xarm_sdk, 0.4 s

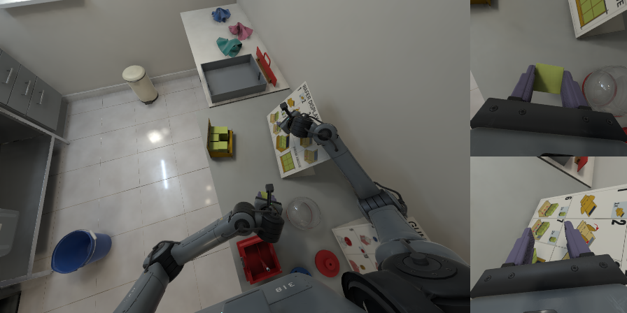R 600 -392 979, 68 -18 -71, 31 -81 50, 53. L 278 -171 947, 46 -29 -84, -53 -85 0, 45. Base. Camera 216 -18 1617, 38 -12 -92, -30 -95 0
right.set_servo_cartesian([600.1, -392.2, 979.1, 144.9, -29.7, 40.1])
right.set_gripper_position(479)
left.set_servo_cartesian([277.7, -171.5, 946.7, -179.9, -32.6, -32.2])
left.set_gripper_position(407)
base.move(0.0, 0.0, 0.0)

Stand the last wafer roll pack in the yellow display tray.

right.set_servo_cartesian([601.2, -392.5, 979.6, 144.8, -29.7, 40.1])
left.set_servo_cartesian([369.9, -155.7, 977.0, -176.8, -32.2, -29.9])
left.set_gripper_position(319)
base.move(-0.1, 0.0, 0.0)
